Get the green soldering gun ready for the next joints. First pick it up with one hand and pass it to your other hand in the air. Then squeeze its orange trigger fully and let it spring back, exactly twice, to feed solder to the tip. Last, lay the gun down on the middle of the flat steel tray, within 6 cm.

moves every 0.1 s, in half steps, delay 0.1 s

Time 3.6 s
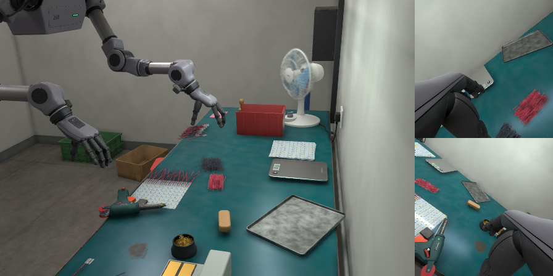C521 R408615507500600500597500474096t515488623i526605624m505606625r484606622l460602603e305557530 L494622602500600500403500526096t515512623i526395624m505394625r484394622l460398603e404567657

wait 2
Rr501490501l500498501
Rr504458494l505476507
Rr505437467l511447495
Rr503450447l512440467
Rr501479458l507463454
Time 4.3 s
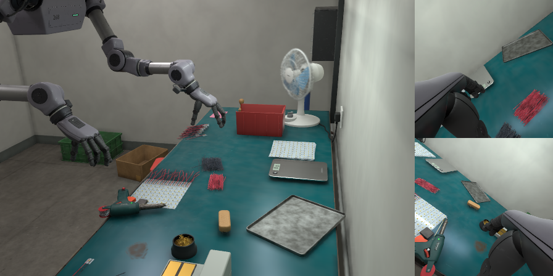C521 R408615507500600500597500474096t515488623i526605624m505606625r488562613l466574609e305557530 L494622602500600500403500526096t515512623i526395624m505394625r484394622l460398603e404567657

Rr500496480l501490466
Rr500499493l499502485
Rr500500495l500501494
L503500501
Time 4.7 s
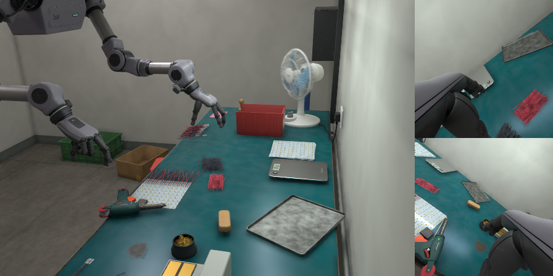C521 R408615508500600500597500474096t515488623i526605624m505606625r489539570l473538563e305557530 L494622602500600500403500526096t515512623i526395624m505394625r484394622l460398603e404567657

L507500505498496497500
L518498511493488492500
L529498516490480487500
L542496522485476481500
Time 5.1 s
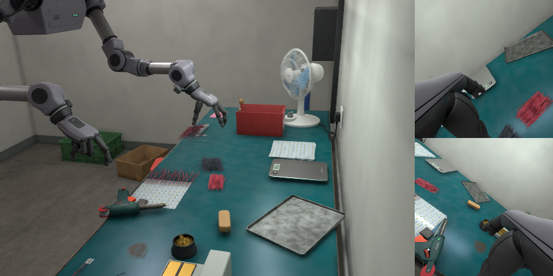C521 R408615507500600500597500474096t515488623i526605624m505606625r489540567l473538560e305557530 L496622603502600498403503523096t515512623i526395624m505394625r484394622l460398603e404567658

L552492528480472477500
L558488534475468473500
L563480535468468468500
L565474539462470464500
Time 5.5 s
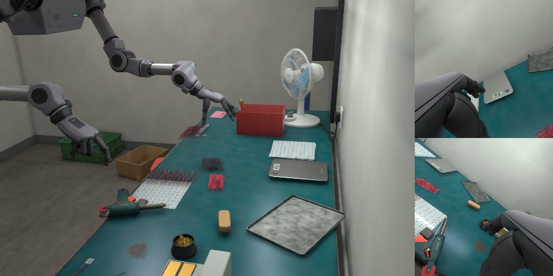C521 R408615508500600500597500474096t515488623i526605624m505606625r489540567l473538560e305557530 L507620608519597487402520501096t515512623i526395624m505394625r484394622l460398603e405568661

L562468541456474463500
L555462536452480460500
L547456531448486460500
L537454530445496464500
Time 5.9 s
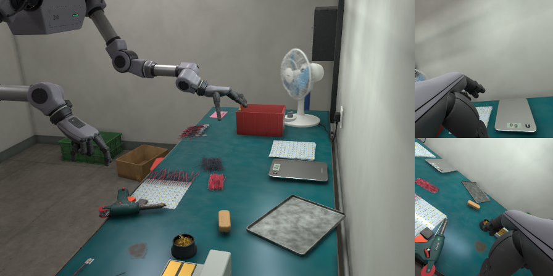C521 R408615508500600500597500474096t515488623i526605624m505606625r489540567l473538560e305557530 L520613615547581466412540475096t515512623i526395624m505394625r484394622l460398603e406569667

L525454525444504470500
L512458521447512475500
L502460515447518479500
L494464515450522485500
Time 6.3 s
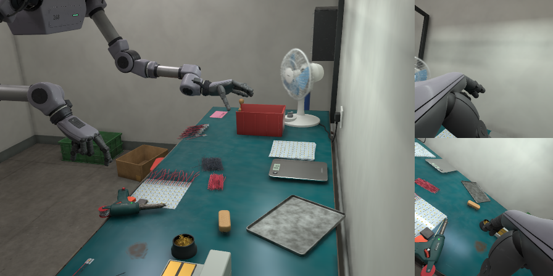C521 R408615508500600500597500474096t515488623i526605624m505606625r489540567l473538560e305557530 L527603619561551439421546459096t515512623i526395624m505394625r484394622l460398603e408570674

L489470513456524490500
L483478510463526496500
L481484506469524499500
L483490507476522502500
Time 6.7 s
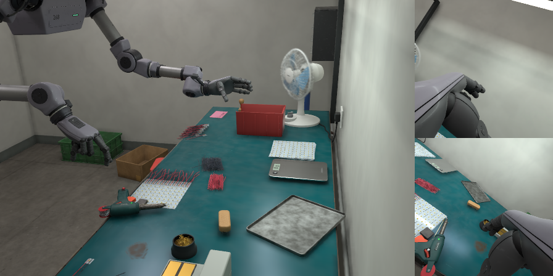C521 R408615508500600500597500474096t515488623i526605624m505606625r489540567l473538560e305557530 L524596621552523418417539459096t515512623i526395624m505394625r484394622l460398603e408571680

L488492507481518504500
L490494503488512502500
L494498501494506501500
hold
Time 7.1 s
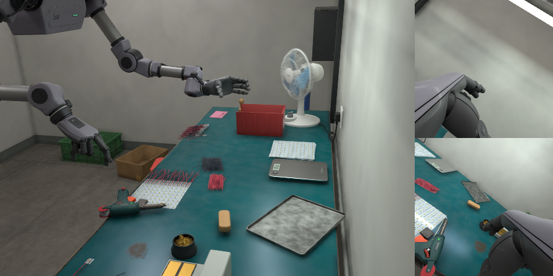C521 R408615508500600500597500474096t515488623i526605624m505606625r489540567l473538560e305557530 L521593621540512409412532465096t515512623i526395624m505394625r484394622l460398603e409571683

hold
R498506505500498500500t500501500i500499500m500499500 L497498502496504500500t500499500i500501500m500501500r500501500l500501500
R498514513498496501500t500504501i500496501m500496500 L491498505490510503500t500496501i500504501m500505500r500505500l501503502
R498524522497494499500t500507501i499493501m500492500 L485498506487516505500t500493501i499507501m500508500r501508500l501505503
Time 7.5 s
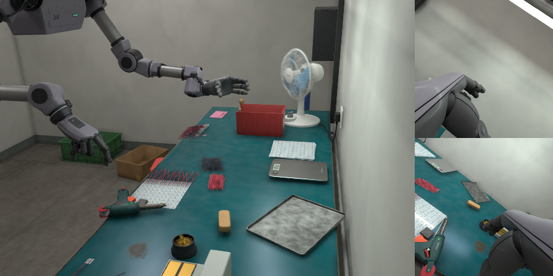C521 R408615508500600500597500474096t515488623i526605625m505606625r489540567l473538560e305557530 L520593621539510408411531466096t515512623i526395625m505394625r484394622l460398603e409571683

R498530529496492500500t500509501i499491501m500490500 L481498506483520507500t500491501i499509501m500510500r501510500l502507504
R498536533496490500500t500511500i499490500m500489500 L475500509483524510500t500489500i499510500m500510500r501510500l502507503
R499538539496490500500t500511500i499490500m500489500 L473502513482526513500t500489500i499510500m500511500r501510500l502507503
R500536541496490500500t500511500i499490500m500489500 L470504512484528516500t500489500i499510500m500511500r501510500l502508502
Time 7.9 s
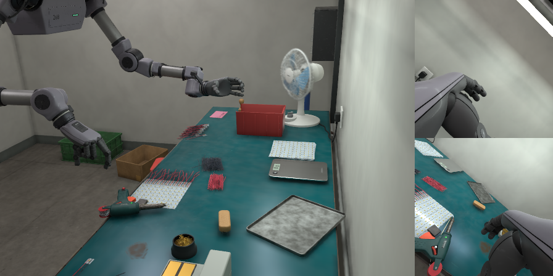C521 R407621513500600497598500480081t515499624i525594626m505595625r489540567l473538560e305563538 L516592622526501403406523475081t515501624i525406626m505405625r485405622l462406607e409571686

R501532543494490501500t500506500i500496500m500495500 L470506512483528519500t500493500i500502500m500502500r501506500
R503532542496488500500t500505500i500497500m500496500 L470506512486528519500t501480499i499509500m500505500r500505500l501506501
R505532545496488500500t500505500r500500499l500500499 L471506514486528519500t500498500i500501500m500502500r500501500l500502500
R505530545496488500500t501517499i499492500m500492499r500500497l500500498 L469508515488528520500t500497500i500501500m500502500r500502500
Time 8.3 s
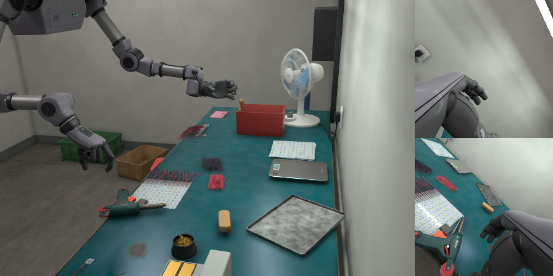C521 R408628522500600494599499487062t515508624i524586626m505586625r489540567l473538560e307570551 L509593625507492401401509492059t516488624i524414626m505413625r486415622l464415609e409571690

R506526547496490500500t499500500i500499500m500499500r500500499l500500499 L470510517490526524500t499507500i500499500m500501500r500501500
R506524547496490500500t500496500i500500499r500500501l500500501 L470510517493526525500
R506524547497490502500l500500501 L470512517493526525500
R509522548497490502500i500501500 L472512520494524526500t500502500
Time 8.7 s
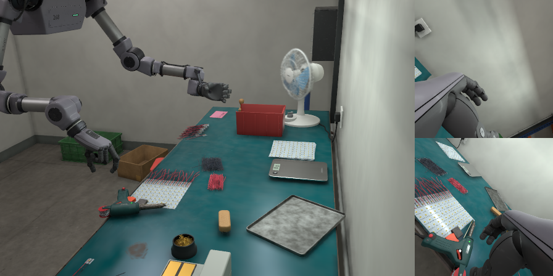C521 R409634531500600491600499495054t515514624i524583626m505582625r489540565l473538559e309575563 L502595628490484402401493511057t515488624i524416626m505416625r486416622l464416609e409571693

R511520549497490499500t500499500 L472512520494522526500
R510518550497488499500 L470514519497524527500
R510516550497488499500 L471514521500522528500
R510514547497490502500 L475512521500520528500
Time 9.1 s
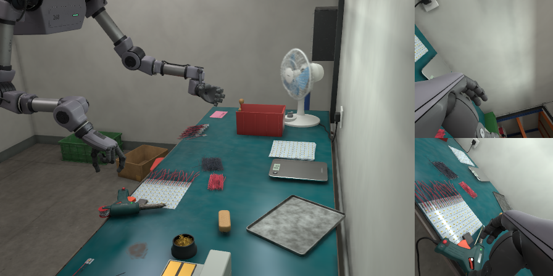C521 R411638541501599488600499503058t515511624i524584625m505583625r489540566l473538559e313578575 L496597632478477405407475528058t515490624i524416626m505416625r486417622l464416609e410570696

R510512542498492501500 L477512520500518525500
R508508535498492501500 L481510515502514520500
R506506522 L485508511501510513500
R502504512
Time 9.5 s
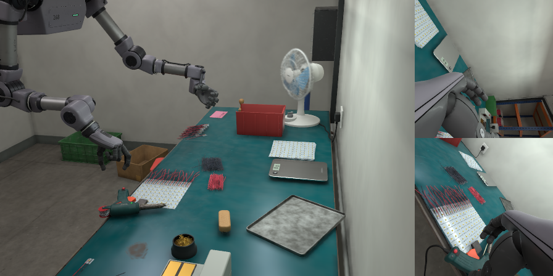C521 R413640550501599486600500509058t515510624i524584626m505583625r489540566l473538559e316579584 L491599636471473408417459539058t515490624i524416626m505416625r486417622l464416609e410570699

L499500503499502503500
hold
L500500500
R501504502
